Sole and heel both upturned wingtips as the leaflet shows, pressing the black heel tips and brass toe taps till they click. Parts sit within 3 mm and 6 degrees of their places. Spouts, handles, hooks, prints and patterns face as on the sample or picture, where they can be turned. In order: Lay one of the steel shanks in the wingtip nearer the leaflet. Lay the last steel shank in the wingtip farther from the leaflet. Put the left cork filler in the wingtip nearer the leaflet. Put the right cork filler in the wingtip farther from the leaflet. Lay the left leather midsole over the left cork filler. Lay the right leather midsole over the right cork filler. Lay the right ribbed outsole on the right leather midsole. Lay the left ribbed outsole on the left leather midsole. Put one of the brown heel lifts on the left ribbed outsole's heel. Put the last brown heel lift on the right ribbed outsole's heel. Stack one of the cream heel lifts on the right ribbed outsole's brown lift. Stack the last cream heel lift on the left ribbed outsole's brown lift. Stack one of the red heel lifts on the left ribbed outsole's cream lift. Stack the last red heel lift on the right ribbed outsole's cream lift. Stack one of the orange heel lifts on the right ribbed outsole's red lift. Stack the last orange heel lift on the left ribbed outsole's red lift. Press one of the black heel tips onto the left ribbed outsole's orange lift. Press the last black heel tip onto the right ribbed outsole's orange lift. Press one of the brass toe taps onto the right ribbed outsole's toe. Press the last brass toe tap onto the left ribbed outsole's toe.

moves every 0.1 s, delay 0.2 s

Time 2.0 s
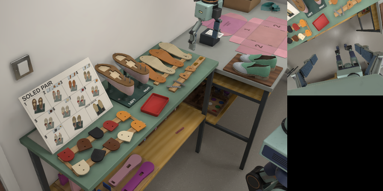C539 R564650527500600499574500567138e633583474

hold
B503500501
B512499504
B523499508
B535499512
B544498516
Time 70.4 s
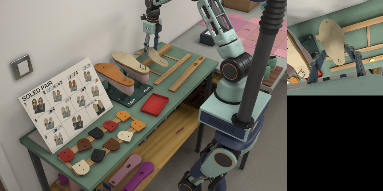C539 R510710620498600501559501581078e558602556

R467464469
R466466467
R465471463
R465477459
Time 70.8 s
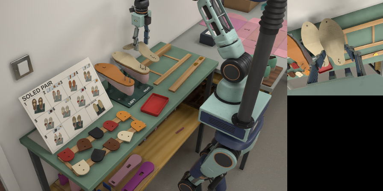C539 R495693606499600500559500581078e556598547

R465486455
R466493454499500499500
R466499452
R470504455
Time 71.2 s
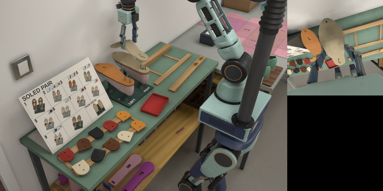C539 R481683588499600500559500581078e552597539

R475507462
R480510471
R488512483
R495510492
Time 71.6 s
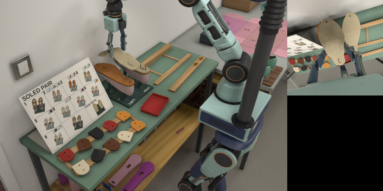C539 R467684569500600500559500581078e546599533

R499505498
hold
R500500500
hold
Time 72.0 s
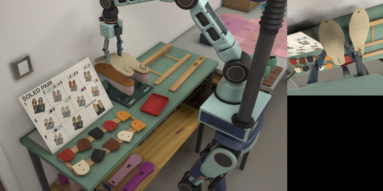C539 R464688564500600500559500581078e543600532

R500501500
R500505500500501501500
R501510500
R501514500
R500517500499500500500
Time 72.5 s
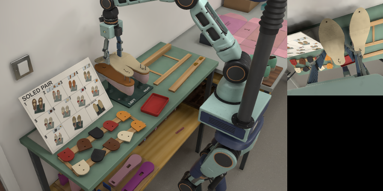C539 R464689564500600500559501580078e544600532

R499516500
R500514500
R501513500
R500513500
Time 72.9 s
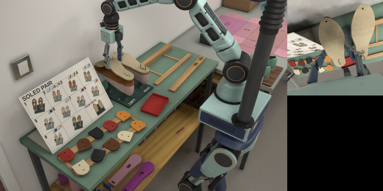C539 R464696564499600499560501580078e542601533

R500512500
R500512500
R500511499
R500509500500500500516
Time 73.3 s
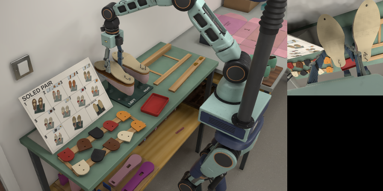C539 R464702564499600499560501580078e541603533

R500505499
hold
R500500500
hold
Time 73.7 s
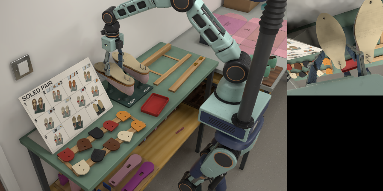C539 R464706564499600499560501580091e540604534

hold
R500495500
R500489499
R500484493
R500483484500500500471
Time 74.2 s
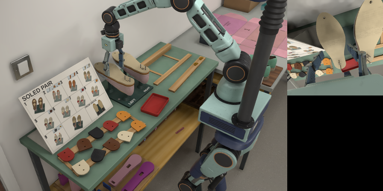C539 R464705564499600499560501580094e540604534

R500488469
R499495456
R498504448
R498512444
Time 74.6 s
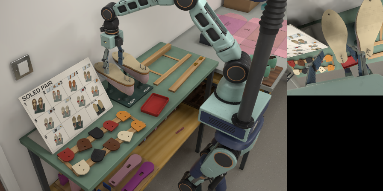C539 R464699557499600499560502580088e543600530

R499518444
R499521447
R499524446500499500500
R498526447
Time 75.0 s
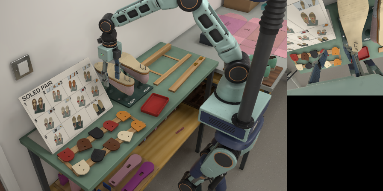C539 R464703533499600499560501580065e543598520

R499526448
R499526447
R499526448
R498526448
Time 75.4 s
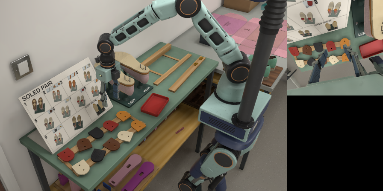C539 R463713513500600500559500581065e540600511

R499527450
R499528454
R499529464
R499526477
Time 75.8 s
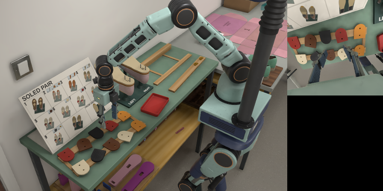C539 R463726487500600500559500581065e534606501

R500520488
R500512495
R500506499
hold
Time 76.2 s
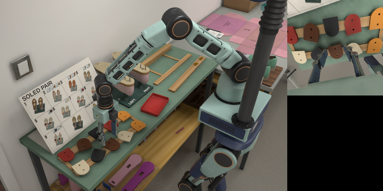C539 R463737476500600500559500581065e530613494

R500500501500499500500
hold
hold
R500503501
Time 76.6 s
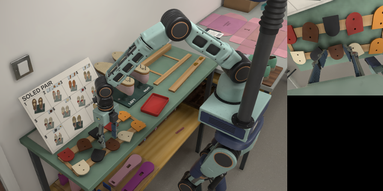C539 R463739476500600500559501581065e529614494

R500506501
R500508501500500499500
R500507501500500499486
hold
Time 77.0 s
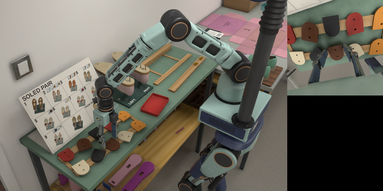C539 R463740476500600500558500581065e529614494

R500501500
hold
R500499500
R500496500500500500492
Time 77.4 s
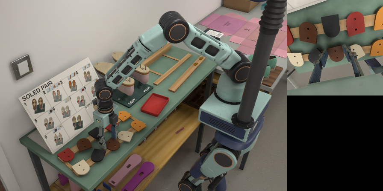C539 R463742476501600500559500581059e527616494

R500491500
R501483505
R502476512
R504471525
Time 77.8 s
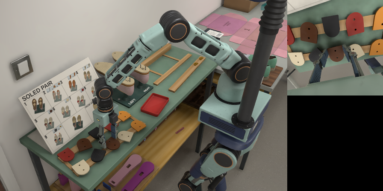C539 R463741476500600500558500581059e528615494

R507470538
R508469546
R509469550
R510470551
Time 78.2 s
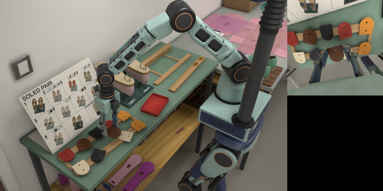C539 R465728486500600499558500581059e534607500

R510470551501501500500e520483517
R510469551e519485515
R509470550
R509472552
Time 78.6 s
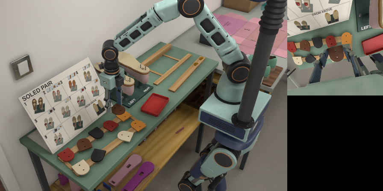C539 R469715509500600499559501581059e543598510

R510475553
R511480555
R511488554
R508496546
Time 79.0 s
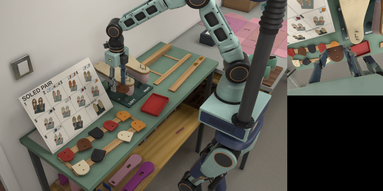C539 R472704528500600499559501581059e550593518

R507503535
R505507523
R502507512
R501505504
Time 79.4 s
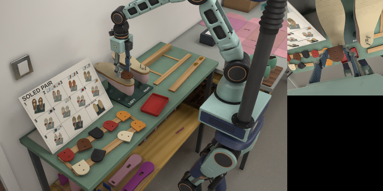C539 R476699550500600499559501581059e552593525

hold
hold
hold
R499501500
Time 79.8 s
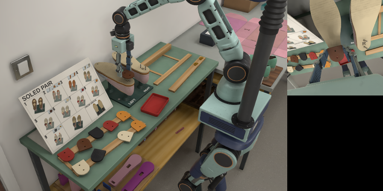C539 R477702555500600500559500581059e551594526

R500503500
R500505500
R500505500
R500505500
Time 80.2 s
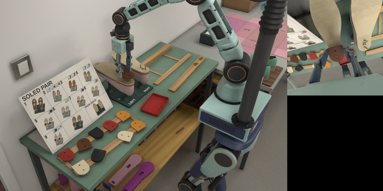C539 R477702555500600500559500581059e551594526

R500505500
R500506500
R500506500
R500506500
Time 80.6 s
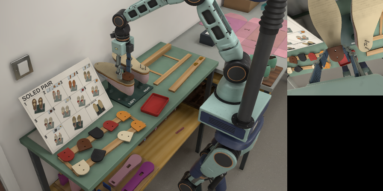C539 R477705555500600500559500581059e550594527

R500506500
R500505500
R500505500
R500505500
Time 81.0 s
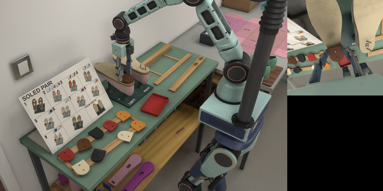C539 R477708555500600500559500581059e549595527

R500505500
R500504500
R500503500
hold
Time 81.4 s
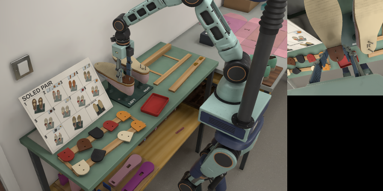C539 R477710555500600500559500581059e548596527

hold
R500501499500500500510
R500501499500500500508
R500500500
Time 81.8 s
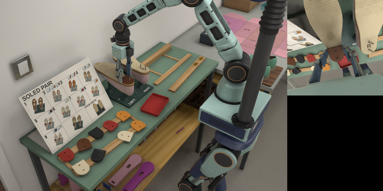C539 R477710555500600499559500581059e548596528

hold
R500497500
R500492500
R500484500
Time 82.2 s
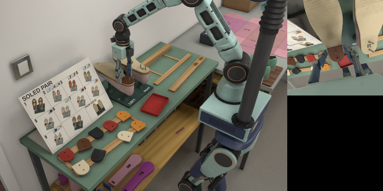C539 R477710554500600499559500581067e548596528

R500475500
R500475500
R500480500
R500490500
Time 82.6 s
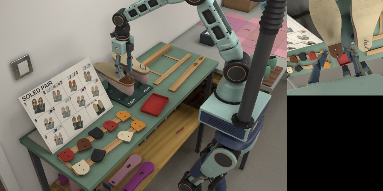C539 R477704554500600499559500581067e550594527

hold
hold
R500500500
hold
B500502500
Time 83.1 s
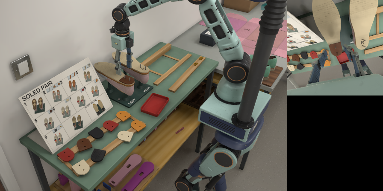C539 R477698554500600499559500581067e552593526

B500506500
B500513500
B500520500
B500526500
B500529500
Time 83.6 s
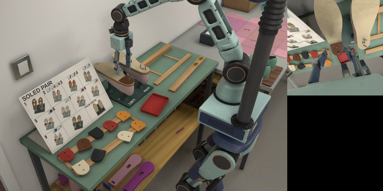C539 R476698552500600499559501581067e550593524

B500532500
B499533500
B499533500
B500531500
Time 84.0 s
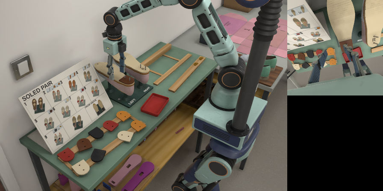C539 R468698542500600499559500581067e543593514

B500528500
B500524500
B500518500
B500511500
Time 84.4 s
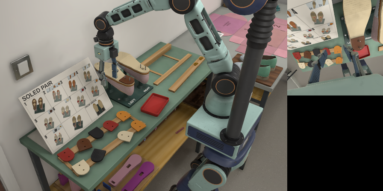C539 R460698531500600500559500581067e535593503

hold
hold
hold
hold
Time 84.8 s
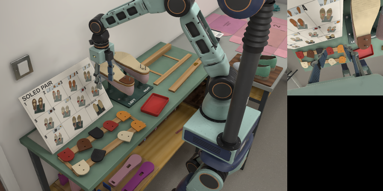C539 R457698527500600500559500581067e532593498

hold
hold
R498502496
R496506490
R492512481500502500500
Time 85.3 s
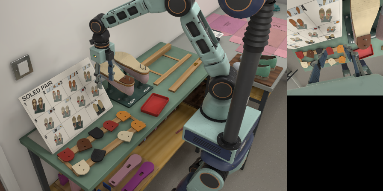C539 R457698527500600499559500581067e532593499

R489517473500504500500
R485522464500508500500
R482526457500512500500
R481528453500513500500
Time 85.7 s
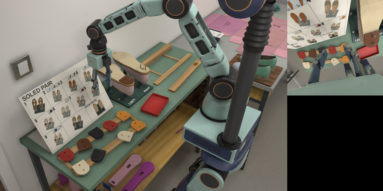C539 R454703519500600499561500579067e529594496

R480529452500514501500
R480529452500514501500
R481529453500514500500
R481531454500514500500
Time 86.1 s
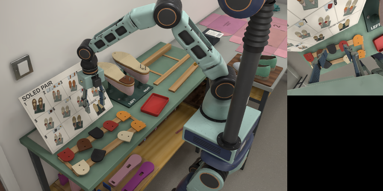C539 R446715499500600500576500565067e520600488

R483532457500512501500
R487531467499508501500
R491528478499504501500
R495522488
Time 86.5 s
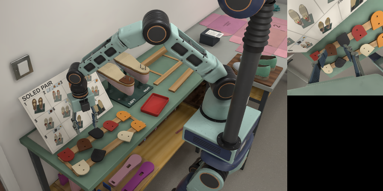C539 R439727481501600501586499550067e510610477

R498514495
R500506499
hold
R500500500
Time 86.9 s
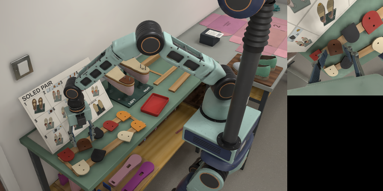C539 R435738473501600500589499545067e506616474

R500500500
hold
R500503500500501500500
R500506500
R500508500500501500500
